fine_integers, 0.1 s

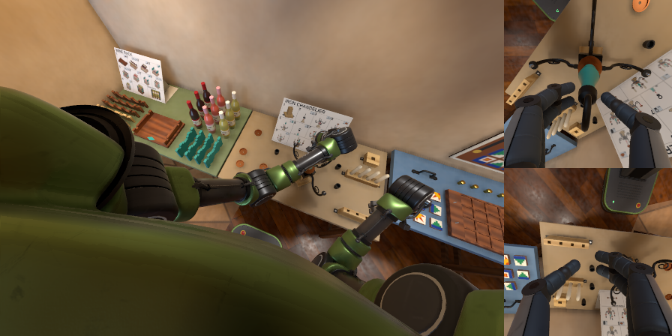R 402 -400 1141, -1 3 -100, -21 98 3, 22, tips 0 -20 146, 12 19 146, -12 19 146. L 582 -119 1108, 4 -9 -99, 74 67 -3, 38, tips 0 28 145, 12 -27 146, -12 -27 146. Base. Camera 90 21 1828, 39 16 -91, 38 -92 0
40214,-39955,114068,3340,-31212,-541,2172,0,-2007,14551,1151,1859,14622,-1152,1891,14621,58222,-11859,110764,12477,28004,-1034,3757,0,2780,14543,1151,-2681,14641,-1151,-2693,14607,0,0,0

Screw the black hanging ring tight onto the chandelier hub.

40245,-39976,114052,3338,-31211,-544,2214,0,-2079,14507,1151,1870,14617,-1152,1932,14623,58259,-11891,110762,12501,27997,-1038,2833,0,2280,14543,1151,-2181,14641,-1151,-2293,14607,16,-7,1
